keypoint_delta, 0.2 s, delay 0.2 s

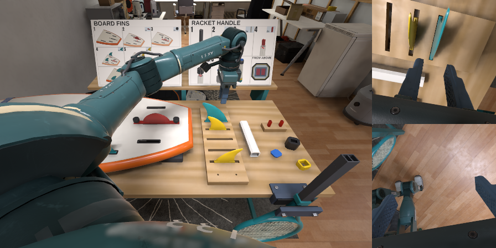R 572 180 -39, 0 100 0, 78 0 -63, 110. L 144 360 536, 0 100 0, 0 0 100, 30. Base. Head 39 43. Camera 507, 0 68 73, 100 0 0

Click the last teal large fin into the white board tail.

R500500500 L499547500500499503500499503 B500500500
